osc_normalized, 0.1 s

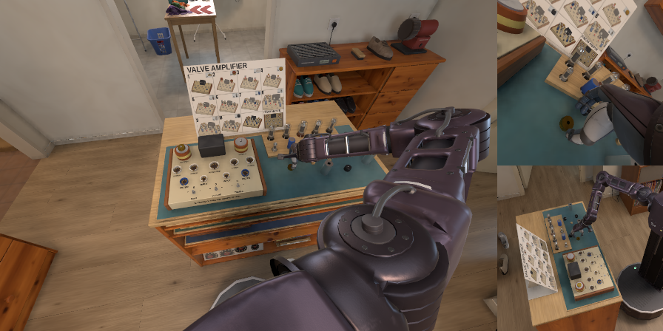R 385 -439 50, 0 0 -100, 77 -64 0, 37, tips 13 15 104, 20 64 105, 5 65 105, -9 34 55, -18 33 50. Base. Head -35 53. Camera 111 -46 614, 50 -34 -79, -57 -82 0

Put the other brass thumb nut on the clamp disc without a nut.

[-0.002, 0.004, -0.053, 0.000, 0.000, 0.000, 0.30, 0.008, 0.044, -0.007, -0.001, -0.014, -0.001, 0.000, -0.013, -0.007, 0.000, 0.000, 0.000, 0.000, 0.000, 0.000, 0.000, 0.000, 0.000, 0.000, 0.000]
